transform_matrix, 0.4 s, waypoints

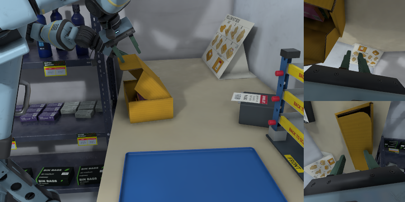R 448 97 221, 45 9 -89, -88 24 -42, 56. L 517 279 158, 83 -23 -51, 25 97 -3, 22. Base. Camera 106 -812 454, 39 83 -40, 90 -44 -5
right matrix: -0.172 -0.875 0.452 0.448 -0.967 0.238 0.091 0.097 -0.187 -0.421 -0.887 0.221; gripper: 0.056
left matrix: -0.500 0.254 0.828 0.517 0.106 0.967 -0.233 0.279 -0.859 -0.029 -0.510 0.158; gripper: 0.022
base: 0.000 0.000 0.000

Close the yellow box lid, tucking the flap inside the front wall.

right matrix: -0.175 -0.873 0.455 0.450 -0.967 0.240 0.090 0.097 -0.188 -0.425 -0.886 0.221
left matrix: -0.730 0.262 0.631 0.593 0.152 0.963 -0.224 0.253 -0.667 -0.068 -0.742 0.158
